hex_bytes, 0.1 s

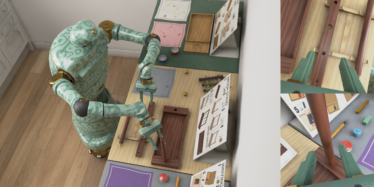R -69 1468 772, 45 53 -72, -83 -5 -56, 42. L -136 1484 1064, -9 89 -44, -98 1 21, 46. Base. Camera 1627, -9 79 60, 99 12 0

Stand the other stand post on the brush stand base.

7C48327DF85E7A67679D976F91682E7F973C80594F800800800
